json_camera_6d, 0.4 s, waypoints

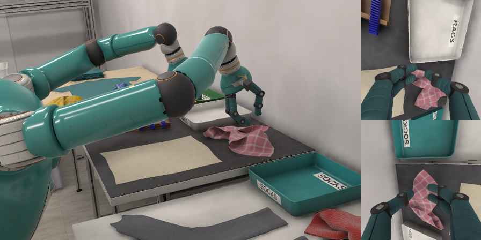R 194 -14 1237, 42 81 41, -82 53 -21, 27, tips 0 -23 145, 12 21 147, -12 21 146. L 47 -70 1476, 40 83 38, 86 -49 17, 16, tips 0 16 143, 12 -16 145, -12 -17 145. Base. Camera 498, -8 -95 -30
{"right": {"position": [0.194, -0.014, 1.237], "rotation": [0.388, 0.247, -0.888, -0.819, 0.535, -0.209], "gripper": 0.027, "thumb": [0.000, -0.023, 0.145], "index": [0.012, 0.021, 0.147], "middle": [-0.012, 0.021, 0.146]}, "left": {"position": [0.047, -0.070, 1.476], "rotation": [-0.328, -0.259, 0.908, 0.857, -0.487, 0.170], "gripper": 0.016, "thumb": [0.000, 0.016, 0.143], "index": [0.012, -0.016, 0.145], "middle": [-0.012, -0.017, 0.145]}, "base": [0.000, 0.000, 0.000]}

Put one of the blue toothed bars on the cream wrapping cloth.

{"right": {"position": [0.194, -0.013, 1.237], "rotation": [0.388, 0.247, -0.888, -0.819, 0.534, -0.209], "gripper": 0.027, "thumb": [0.000, -0.023, 0.145], "index": [0.012, 0.021, 0.146], "middle": [-0.012, 0.021, 0.146]}, "left": {"position": [-0.093, -0.057, 1.559], "rotation": [-0.179, -0.286, 0.941, 0.931, -0.359, 0.068], "gripper": 0.023, "thumb": [0.000, 0.020, 0.145], "index": [0.012, -0.020, 0.147], "middle": [-0.012, -0.019, 0.147]}, "base": [0.000, 0.000, 0.000]}
